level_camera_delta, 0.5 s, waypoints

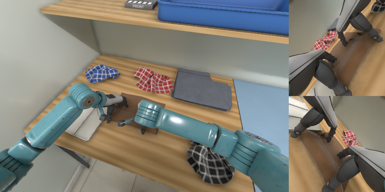R -7 517 308, -1 100 -3, 0 3 100, 96, tips 15 -12 123, 21 106 124, 4 106 125. L -126 516 347, -1 100 -4, -60 -3 -80, 96, tips 15 12 123, 21 -105 125, 4 -106 125. Base. Head 9 49. Camera 1323, 0 75 66, 100 0 0

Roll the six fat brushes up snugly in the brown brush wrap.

R500504499t500499500i500500500m500499500 L500504500t500500500i500499500m500500500 B500500500
